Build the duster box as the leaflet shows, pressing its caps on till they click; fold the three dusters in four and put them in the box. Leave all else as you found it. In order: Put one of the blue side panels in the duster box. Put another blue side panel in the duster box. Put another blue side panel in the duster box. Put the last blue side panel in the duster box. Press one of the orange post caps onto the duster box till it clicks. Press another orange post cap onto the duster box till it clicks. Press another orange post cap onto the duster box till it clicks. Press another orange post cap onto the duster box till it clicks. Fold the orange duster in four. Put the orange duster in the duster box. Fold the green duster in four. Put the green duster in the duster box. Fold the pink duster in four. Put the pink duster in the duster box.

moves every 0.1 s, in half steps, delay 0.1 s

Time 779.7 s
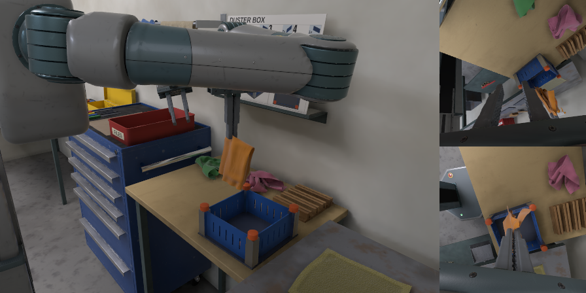C522 R508580463500600500594500534003e542522385 L466589528524570433597481515038e367534591

R446498544500458500500 L511496456472472502500e482522495
R444498546500458500500 L512496453472472502500e482520495
R444498546501458502500 L511496456473472504500
R444498546501458502500 L510496454473472504500
R444498546501456502500 L511496456475472503500
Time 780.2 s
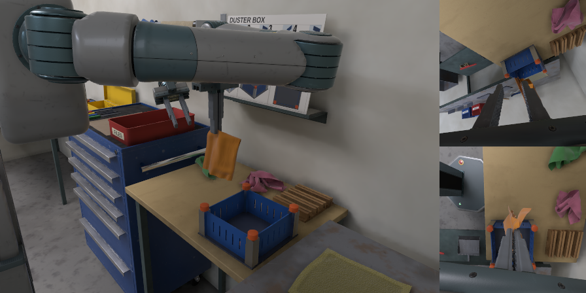C522 R497580473500600500579500561003e542521400 L468589519537557427592488537038e362538590

R446498544502458499500 L513496455474474501500
R449498539502460499500 L511498459477476501500
R456498535502466499500 L510498464478478500500
R465500527500474500500 L507498471484482501500
R475500517500482500500 L505496479488488501500
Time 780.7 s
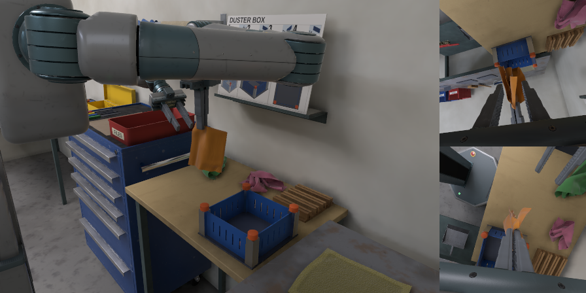C522 R486580482500600500559500581003e539521415 L471589511550545426584497554038e359542589

R487498509 L503496486
R494498502
hold
hold
hold
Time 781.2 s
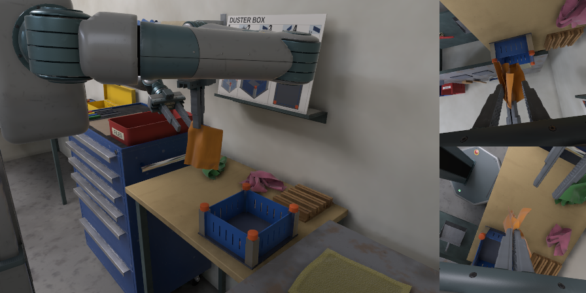C522 R484580484500600500554500584003e537521420 L471588509552542426582500558038e358544588

hold
hold
R501498494
hold
hold
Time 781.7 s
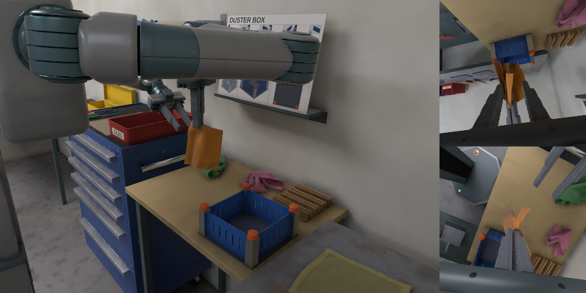C522 R484580484500600500554500584003e537521420 L471588509552542426582500558038e358544588

hold
hold
hold
hold
hold
